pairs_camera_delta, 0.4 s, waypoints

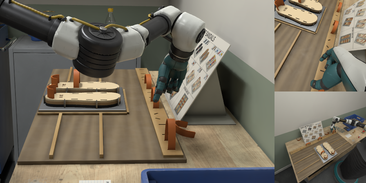R 55 17 1307, -36 93 -3, 0 3 100, 41, tips 15 8 125, 15 85 126, 6 43 73, -10 40 65, -21 39 59. Base. Camera 525, 3 -96 -29

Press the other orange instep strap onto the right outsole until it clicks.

position x=+41 y=+28 z=-64 rotation rx=+18.7 ry=-5.2 rz=+8.1 grip=+7 thumb thumb_x=+0 thumb_y=-4 thumb_z=-1 index index_x=-1 index_y=+5 index_z=-1 middle middle_x=+0 middle_y=+0 middle_z=+1 ring ring_x=+0 ring_y=+0 ring_z=+1 little little_x=+0 little_y=+0 little_z=+1 | base forward=+0 left=+0 turn_left=+0.0
